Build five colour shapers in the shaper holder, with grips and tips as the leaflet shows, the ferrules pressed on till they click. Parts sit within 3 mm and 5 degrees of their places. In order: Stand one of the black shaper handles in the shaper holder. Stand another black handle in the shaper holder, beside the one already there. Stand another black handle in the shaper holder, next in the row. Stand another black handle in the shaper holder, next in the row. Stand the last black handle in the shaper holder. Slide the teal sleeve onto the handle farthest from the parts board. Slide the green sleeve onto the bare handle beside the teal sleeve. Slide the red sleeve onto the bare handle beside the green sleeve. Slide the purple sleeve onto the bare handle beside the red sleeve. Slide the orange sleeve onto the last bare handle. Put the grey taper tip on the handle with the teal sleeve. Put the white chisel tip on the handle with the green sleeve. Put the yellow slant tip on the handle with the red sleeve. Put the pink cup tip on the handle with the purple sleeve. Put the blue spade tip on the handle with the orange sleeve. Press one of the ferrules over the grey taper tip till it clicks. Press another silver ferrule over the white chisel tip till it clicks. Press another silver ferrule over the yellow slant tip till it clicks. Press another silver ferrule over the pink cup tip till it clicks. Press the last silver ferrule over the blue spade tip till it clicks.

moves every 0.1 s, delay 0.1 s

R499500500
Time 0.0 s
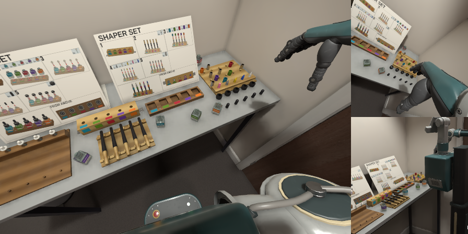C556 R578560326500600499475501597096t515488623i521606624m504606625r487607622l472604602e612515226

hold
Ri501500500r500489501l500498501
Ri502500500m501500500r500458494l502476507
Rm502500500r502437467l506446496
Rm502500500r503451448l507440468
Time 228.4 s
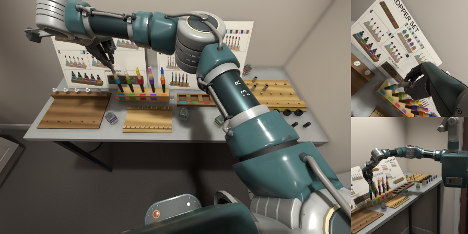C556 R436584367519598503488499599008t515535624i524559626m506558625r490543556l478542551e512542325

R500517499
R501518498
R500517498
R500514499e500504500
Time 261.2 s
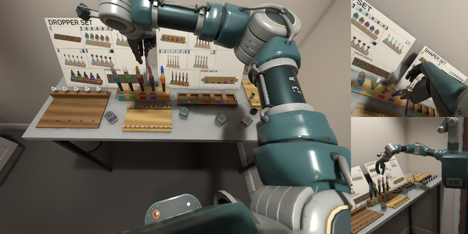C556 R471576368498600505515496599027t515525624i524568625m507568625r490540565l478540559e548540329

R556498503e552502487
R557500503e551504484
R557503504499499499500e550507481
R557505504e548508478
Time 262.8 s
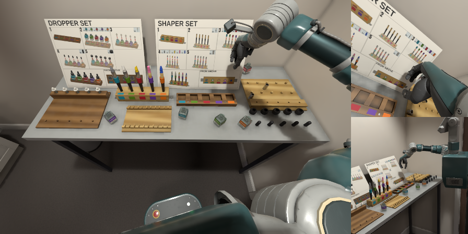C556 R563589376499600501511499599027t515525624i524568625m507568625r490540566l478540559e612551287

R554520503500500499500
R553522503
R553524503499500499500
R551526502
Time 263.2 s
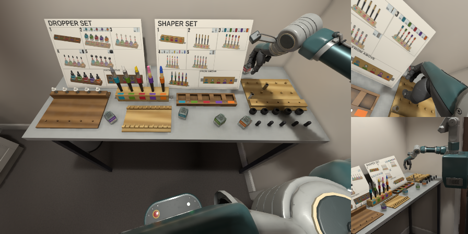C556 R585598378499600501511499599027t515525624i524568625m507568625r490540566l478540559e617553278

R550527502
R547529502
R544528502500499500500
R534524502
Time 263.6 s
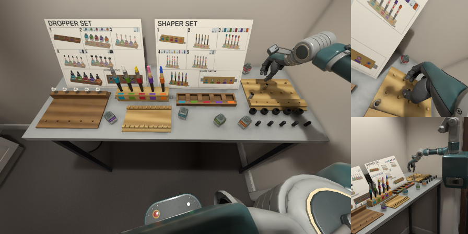C556 R605610379499600500511500599027t515525624i524568625m507568625r490540566l478540559e618553274

R524517501
R511509500501500499500
hold
hold
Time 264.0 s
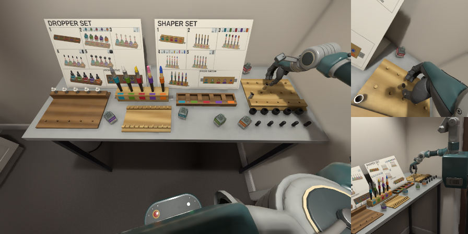C556 R614616380500600500510500600027t515525624i524568625m507568625r490540566l478540559e618554274

hold
hold
R498510499t500505500i500495500m500495500
R498519499t500504499i499498500m500498499r500500499l501500500
R498521499t500501500i500499500m500498500r499500500
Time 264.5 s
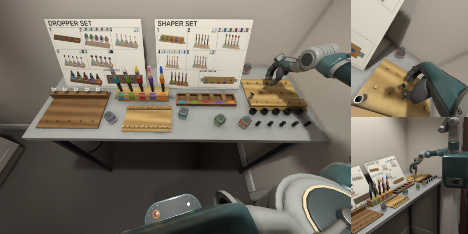C556 R613617380500600500510500599025t515527624i524567625m507567626r490540566l478540559e618554274

R499514499500500500500t500501500i500499500m500499500r499500500
R499507498t500506499i500496499m500496499r500500499l500500499
Rt500499500i499500500m500499500r501500500l500499500
Rt500504499i500498499m500498499
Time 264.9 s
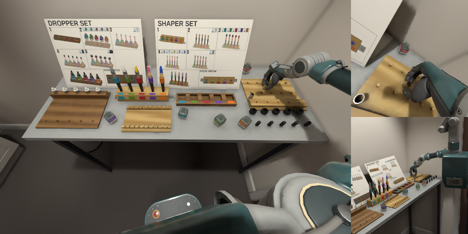C556 R613624380500600500510500599018t515530624i524564625m507564625r490540566l479540559e617555275

Rt500499501i500500501m500499501r500500501
Rt500502501i500497501m500496501
Rt499502501i500497501
Rt500504500i500494500m500494500
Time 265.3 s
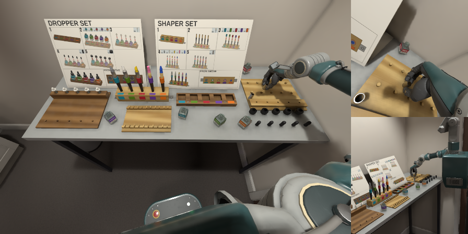C556 R613625380500600500510500599014t515532624i523562626m507561626r490540566l479539559e617555275

Rt500505500i500493500m500494500
Rt500502499i500498499m500498499
Rt501508498i499497498m499498498r500500499
Rt501514496i499495498m499496497r500500497l501501498
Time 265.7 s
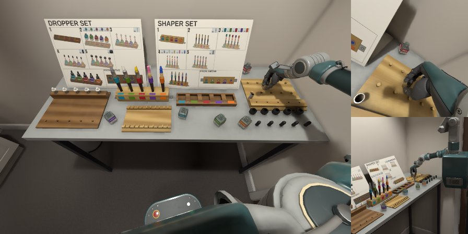C556 R613624380500600500510500599011t515532625i524558626m507558626r490540566l479539559e617555275

R499498499t502516495i499493498m499494497
R498490499i499492497r500500497l501501497
R496480499t501514495i498490497m500492497r500500497
R489472498r500500497l500500498
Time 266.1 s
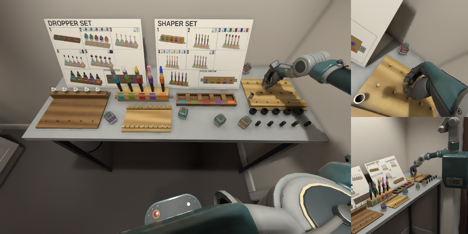C556 R613622380500600500510500599008t515535624i524559626m505558625r490540563l479540556e617555275

R480469497r500500497l500500498
R468468497
R458466497t501515495m500493497r500501497l500501498
R452467497
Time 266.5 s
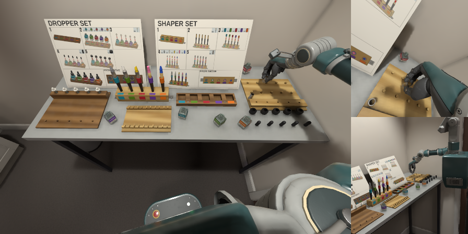C556 R604610379500600500510500599008t515535624i524558626m506557625r490540560l479540554e618554274

R449469496r500501498l500501498
R448472496
R447473496r500501499l500501498
R447474496
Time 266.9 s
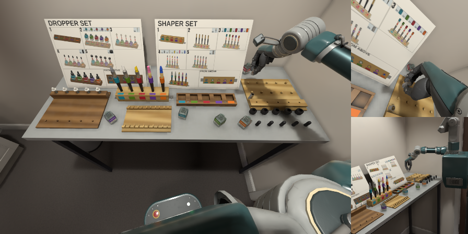C556 R584598378500600500510500599008t515535624i524558626m506557626r490541557l478541552e617553277

R446476496
R446477496r499501499
R445479496
R444480495
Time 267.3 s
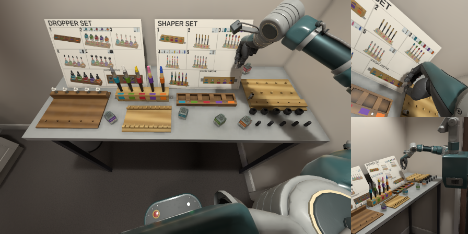C556 R563589377500600500510500599008t515535624i524558626m506557626r490542556l478542551e613554286

R443481495
R444482495
R444483496
R443484495
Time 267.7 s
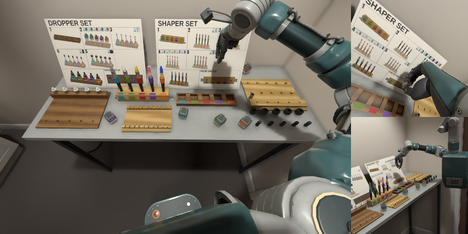C556 R541581375500600500510500599008t515535624i524558626m506557626r490542556l478542551e604553299

R442486495
R442488494
R442489494
R442491494
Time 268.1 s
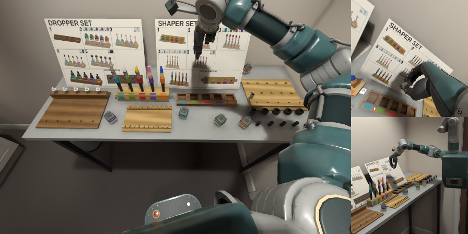C556 R518576374500600500510500599008t515535624i524558626m506557626r490542556l478542551e590552313

R442492493e463460518
R442495493e464456514
R444495492e459471514
R444502491499500501500e454495516
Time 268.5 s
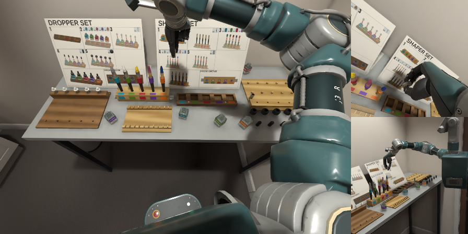C556 R495573371501600500510500599008t515535624i524558626m506557626r490542556l478542551e573540322

R447504492e456498513
R458505492
R470504492
R485502495
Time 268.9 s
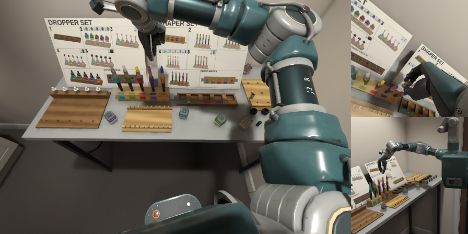C556 R476575368500600499510501599008t515535624i524558626m506557626r490542556l478542551e556538327

hold
R499500499
hold
hold
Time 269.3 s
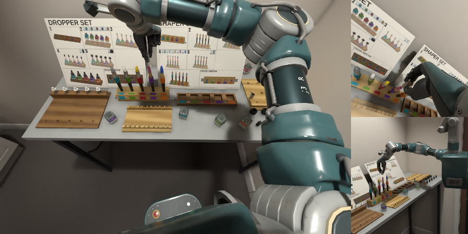C556 R473575368500600500510500599008t515535624i524558626m506557626r490542556l478542551e552539328

R500507497502500501500
R501514496504500502500
R501519497
R500518499
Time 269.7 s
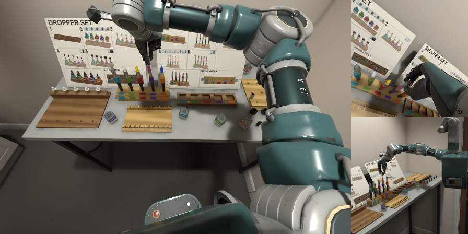C556 R474579367498600503510497599008t515535624i524558626m506557626r490542556l478542551e554541328

R499519499
R499520498
R499520498i498490496m500494497r500501500
R499519498e502506500
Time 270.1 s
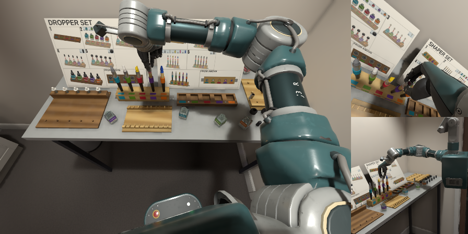C556 R474587367498600503510497599008t515535624i524558626m506557626r490542556l478542551e555545328

R499516499e502504500
R499513499e502505500
R499511499e502507500
R500510498
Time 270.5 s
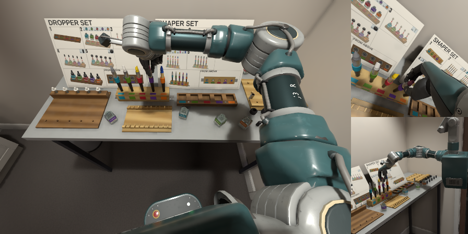C556 R473594367498600503510497599008t515535624i525557626m507557625r490543556l478542551e555547328

hold
R500505499
hold
R499505499
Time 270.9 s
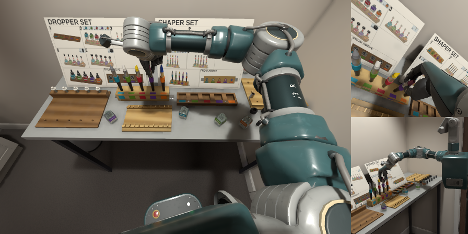C556 R474594368498600504510497599007t515535624i525557625m507557625r490543556l478542551e555547329

hold
R499503498
R500499498e501496500
R500496498
R499493498
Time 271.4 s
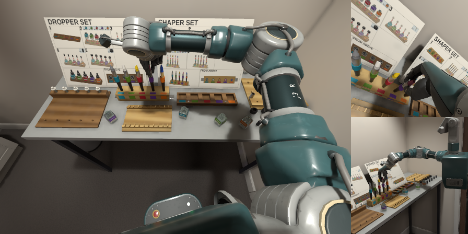C556 R473594368498600503510497599008t515534624i525557625m507557625r490543556l478542551e555548329

R499493498t502513496i497492497m500495498
Rt502511497i498494498m500496499
hold
hold
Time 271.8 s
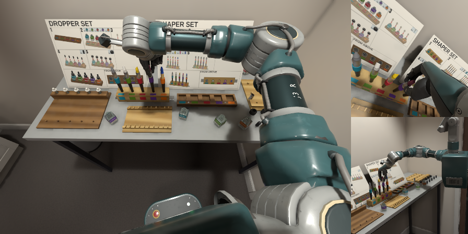C556 R474593367498600503510497599008t515534624i524558626m507557625r490543556l478542551e555547328

R499503499
R499507499t501509498i499494498m500497499
Rt500503499i499498499m500499499
Rt500499500i500501500m500501500
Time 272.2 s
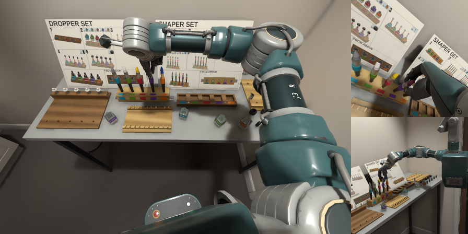C556 R473595367498600503510497599009t515534625i524558626m507557626r490543556l478542551e555548328

Rt500499500i500502500
Rt500499500i500502500m500502500
Rt500498500i500502500m500503500
Rt500495500i500505500m500508500r500499501l500499501
Rt500493500i500508500m500509500r500500503
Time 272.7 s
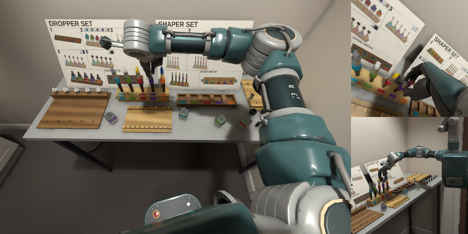C556 R473595367498600503510497599014t515531625i524561626m507560626r490543556l478542551e555548328

R500498498r500498506l500499504
R500486498t500498500r500499503l501497505
R499472499r500497504l501499506
R500464499r500498503
